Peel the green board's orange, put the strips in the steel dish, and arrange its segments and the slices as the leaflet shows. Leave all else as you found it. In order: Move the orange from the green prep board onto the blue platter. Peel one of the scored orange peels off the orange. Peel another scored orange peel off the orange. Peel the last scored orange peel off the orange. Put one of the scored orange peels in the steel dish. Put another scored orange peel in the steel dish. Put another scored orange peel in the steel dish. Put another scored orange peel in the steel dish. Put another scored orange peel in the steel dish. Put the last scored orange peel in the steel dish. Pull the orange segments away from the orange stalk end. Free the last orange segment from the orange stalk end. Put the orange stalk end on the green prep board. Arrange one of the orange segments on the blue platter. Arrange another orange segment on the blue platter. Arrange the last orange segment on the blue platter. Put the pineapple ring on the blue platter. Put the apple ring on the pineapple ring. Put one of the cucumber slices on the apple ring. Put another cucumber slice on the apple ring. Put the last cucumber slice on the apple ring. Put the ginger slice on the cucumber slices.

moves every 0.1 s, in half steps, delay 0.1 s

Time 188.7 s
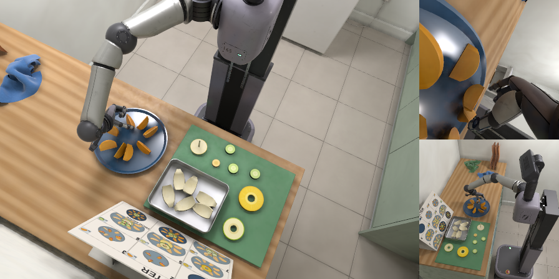C564 R448741379571566523459513590049t512497604i512582605m505537562r492534555e451670409

R503534501
R503524501498500501500
R503514501
hold
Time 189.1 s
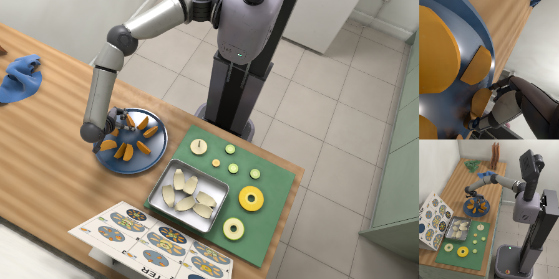C564 R448746379572566523457516589049t512497604i513581605m505537562r492534555e452672408

hold
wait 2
Rt500506500i500496500
hold
Rt500506500i500496500
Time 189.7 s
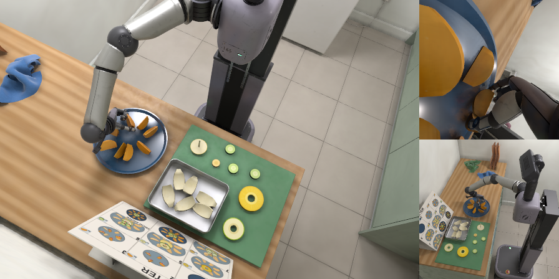C564 R448747379572566522457517589045t512500604i513579606m505537562r492534555e452672408

Rt500506500i500496500
Rt500505500i500496500
Rt500505500i500496500
Rt500503500i500498500
Rt500507500i500493500m500500498r500500498
R503488501m500500497
